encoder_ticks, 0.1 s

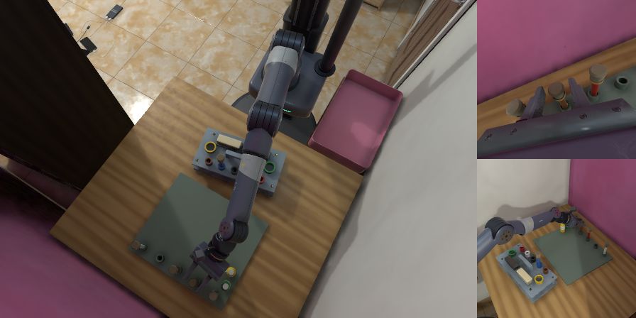R joints -10 81 21 -47 29 -124, 917 66 108, 84 -22 -50, -25 -97 0, 44. Torso joints 472. Base. Camera 824 168 1116, -31 -14 -94, -44 90 1
1938,2966,2282,1513,2379,632,44,472,0,0,2048

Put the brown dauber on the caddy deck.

1938,2967,2279,1515,2380,629,39,472,0,0,2048
